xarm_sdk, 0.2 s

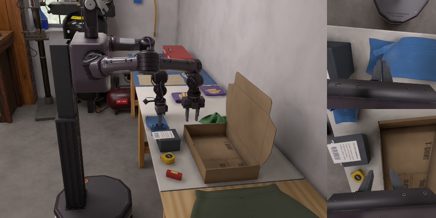R 559 -273 191, 0 0 -100, 100 1 0, 40. L 426 -65 56, 1 -12 -99, 0 99 -12, 2. Base. Camera 157 -1594 902, 17 89 -43, 99 -17 4
right.set_servo_cartesian([558.6, -273.0, 191.2, 179.8, 0.0, 90.5])
right.set_gripper_position(305)
left.set_servo_cartesian([426.1, -64.6, 56.4, -173.0, 0.4, 180.0])
left.set_gripper_position(18)
base.move(0.0, 0.0, 0.0)

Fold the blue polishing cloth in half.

right.set_servo_cartesian([558.6, -272.9, 191.2, 179.8, 0.0, 90.6])
left.set_servo_cartesian([424.8, -47.8, 71.5, -169.5, 0.1, 180.0])
left.set_gripper_position(3)
base.move(0.1, 0.2, 0.0)
